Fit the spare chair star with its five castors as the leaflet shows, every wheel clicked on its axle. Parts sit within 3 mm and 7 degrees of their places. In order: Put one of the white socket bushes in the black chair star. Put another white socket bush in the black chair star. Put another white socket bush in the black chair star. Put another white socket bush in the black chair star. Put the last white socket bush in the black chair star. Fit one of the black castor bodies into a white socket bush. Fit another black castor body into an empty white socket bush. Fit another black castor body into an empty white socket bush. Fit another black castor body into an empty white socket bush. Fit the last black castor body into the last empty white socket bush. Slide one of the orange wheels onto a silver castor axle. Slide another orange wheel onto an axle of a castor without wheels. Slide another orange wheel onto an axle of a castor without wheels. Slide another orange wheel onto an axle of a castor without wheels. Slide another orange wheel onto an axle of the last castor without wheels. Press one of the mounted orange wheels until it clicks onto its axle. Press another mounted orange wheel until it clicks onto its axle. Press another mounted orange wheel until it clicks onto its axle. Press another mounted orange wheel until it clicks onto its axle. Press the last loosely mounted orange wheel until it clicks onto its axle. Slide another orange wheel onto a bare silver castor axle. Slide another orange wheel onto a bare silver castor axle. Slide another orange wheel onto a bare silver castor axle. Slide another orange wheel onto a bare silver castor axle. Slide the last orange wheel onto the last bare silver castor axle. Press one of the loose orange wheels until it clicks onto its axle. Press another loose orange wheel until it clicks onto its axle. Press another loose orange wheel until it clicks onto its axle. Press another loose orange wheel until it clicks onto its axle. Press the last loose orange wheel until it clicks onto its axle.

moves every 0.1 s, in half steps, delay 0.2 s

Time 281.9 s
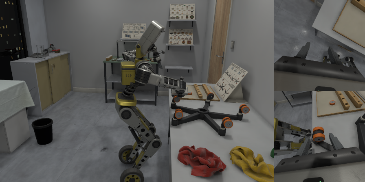C518 R575629625507560579600492497064e507575552 L561616805537593505513500401062e471582803

R537480595462464468504
R541492596462466468500e675574549
R544500597461466469500e681548579
R544502599460464467500e673522608
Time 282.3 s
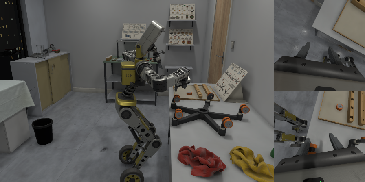C518 R583623644503579562592474528068e533588553 L561616805537593505513500401062e471582803

R544504599460464467500e651506624
R544504599461462469500e628488638 Le502500499
R542504600461462469500
R542504600460462467500
